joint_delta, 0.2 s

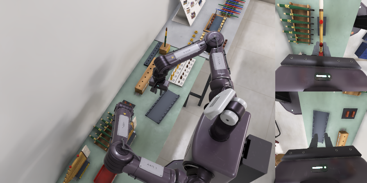R joints 122 62 -124 118 -79 10 50, 415 -286 1037, 0 0 -100, 100 5 0, 22. L joints 108 9 -121 87 -62 19 71, 499 24 984, 0 0 -100, -99 12 0, 12. Torso joints 799. Base. Camera 167 442 2220, 26 -48 -84, -90 -44 -3

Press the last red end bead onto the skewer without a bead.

R500500500501500500501500 L500500500500500500500489 B500500500
